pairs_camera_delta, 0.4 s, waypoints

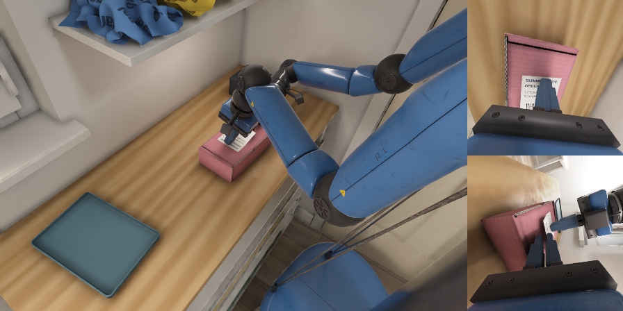R 54 -103 905, -58 76 -29, -15 -45 -88, 10. L -10 -48 855, -25 54 80, -76 -63 18, 0. Base. Camera 674, 6 -68 -73

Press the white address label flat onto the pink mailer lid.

R: position x=+37 y=-38 z=+11 rotation rx=+2.3 ry=+11.8 rz=+7.9 grip=+1 | L: position x=+13 y=-16 z=+7 rotation rx=-0.2 ry=+0.0 rz=-0.1 | base forward=+0 left=+0 turn_left=+0.0
